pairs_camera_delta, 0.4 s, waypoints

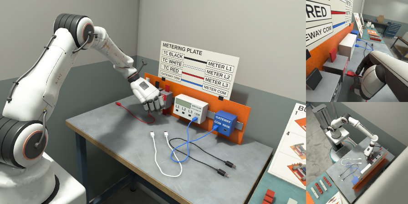R 15 37 1180, 22 74 64, 67 37 -65, 0, tips 24 52 155, 26 79 157, 9 61 106, -14 57 94, -30 55 84. Base. Camera 596, 8 -90 -42

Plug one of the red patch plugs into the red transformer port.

position x=+4 y=-3 z=+3 rotation rx=+0.4 ry=+0.1 rz=-0.3 thumb thumb_x=+0 thumb_y=+2 thumb_z=+0 index index_x=+1 index_y=-7 index_z=-2 middle middle_x=+0 middle_y=+0 middle_z=+0 ring ring_x=+0 ring_y=+0 ring_z=-1 little little_x=+0 little_y=+0 little_z=+0 | base forward=+0 left=+0 turn_left=+0.0
